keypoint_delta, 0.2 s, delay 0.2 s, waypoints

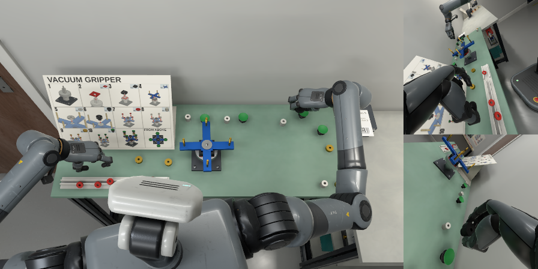R 358 1011 619, -2 94 33, -97 -9 20, 28, tips 16 23 123, 25 68 125, 6 67 124, -13 41 58. L -339 988 383, 0 100 -1, -94 -1 -34, 23, tips 17 -19 108, 26 -74 109, 6 -43 75, -13 -40 66. Camera 1141, 0 89 45, 100 0 0

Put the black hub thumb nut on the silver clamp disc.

R407464460456499506485501477t501513497i499493498m500496499r500501498 L500500500496500500505499502t500500500i500500501m500500500r500499499
